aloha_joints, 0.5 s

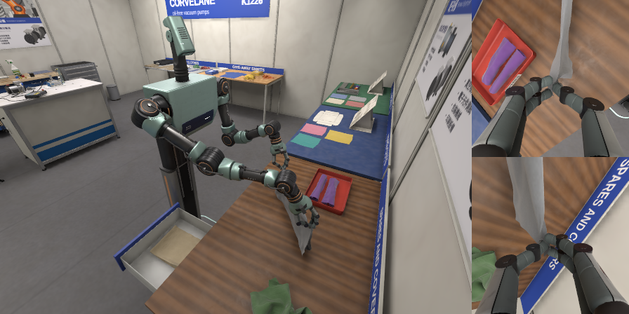R joints 49 -14 43 -4 -60 -31, 759 -61 1009, 52 16 -84, 63 59 50, 0, tips 0 -12 144, 12 -1 146, -12 1 145. L joints 5 6 117 8 -100 43, 499 251 1010, 37 -3 -93, -72 -65 -26, 0, tips 0 12 145, 12 -4 147, -12 -4 147. Torso joints 854. Base. Camera 827 -705 1716, -47 69 -55, 83 55 -2
[0.081, 0.102, 2.047, 0.131, -1.741, 0.756, 0.00, 0.000, 0.012, 0.145, 0.012, -0.004, 0.147, -0.012, -0.004, 0.147, 0.853, -0.244, 0.755, -0.077, -1.053, -0.537, 0.00, 0.000, -0.012, 0.144, 0.012, -0.001, 0.146, -0.012, 0.001, 0.145, 0.854, 0.000, 0.000, 0.000]

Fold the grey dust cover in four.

[0.079, 0.067, 1.979, 0.135, -1.768, 0.747, 0.00, 0.000, -0.014, 0.131, 0.012, 0.017, 0.135, -0.012, 0.015, 0.136, 0.797, -0.221, 0.783, -0.061, -1.048, -0.561, 0.00, 0.000, 0.011, 0.131, 0.012, -0.019, 0.135, -0.012, -0.016, 0.136, 0.854, 0.000, 0.000, 0.000]
